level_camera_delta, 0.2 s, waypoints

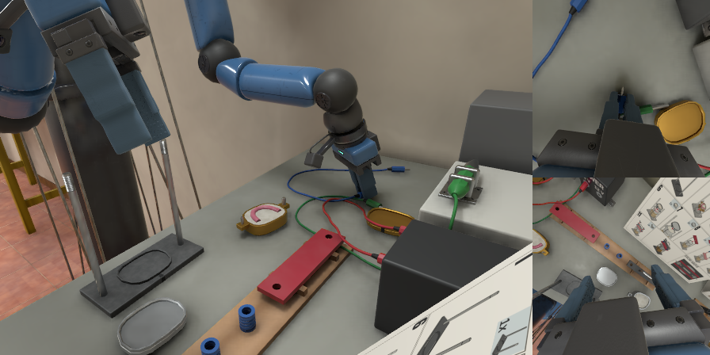R -119 95 313, 37 91 -21, 14 -27 -95, 94. L 190 334 638, 34 93 11, 30 0 -95, 14. Base. Camera 354, -2 42 91, 100 4 0

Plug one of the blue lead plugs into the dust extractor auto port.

R500500500 L512500504500500500515 B500500500
